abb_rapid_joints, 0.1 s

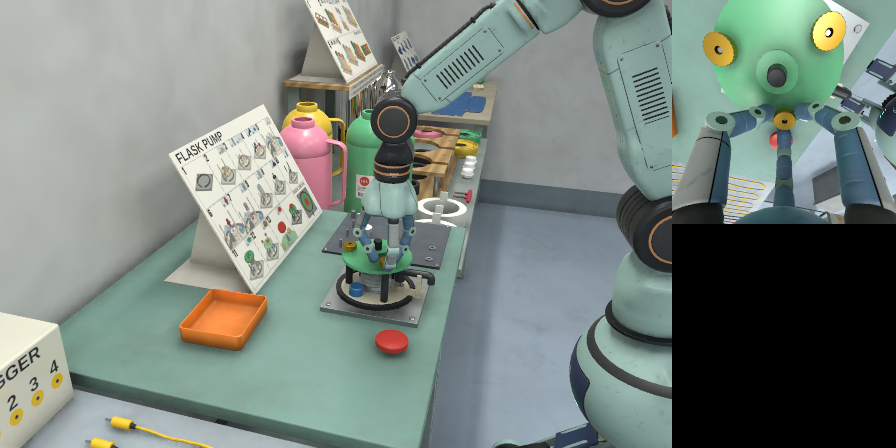R joints -6 6 116 -2 47 -166, 387 38 104, 1 0 -100, -99 13 -1, 27, tips 0 -21 147, 19 11 146, -18 11 146. Torso joints 189. Base. Camera 222 915 568, 26 -87 -41, -96 -29 1
MoveAbsJ [-5.7,6.2,115.8,-1.7,46.9,-165.6], vmax, fine, tool0;
g_MoveTo 27.2;
Set_thumb [0.0,-21.1,146.5];
Set_index [19.5,10.6,146.5];
Set_middle [-18.4,11.0,146.5];
Set_torso [189.3];
Set_base [0.0,0.0,0.0];

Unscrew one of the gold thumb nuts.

MoveAbsJ [-5.8,6.1,115.7,-1.8,47.0,-159.1], vmax, fine, tool0;
g_MoveTo 28.6;
Set_thumb [0.0,-22.9,146.5];
Set_index [19.4,11.6,146.5];
Set_middle [-19.1,10.8,146.4];
Set_base [-0.1,-0.2,0.0];
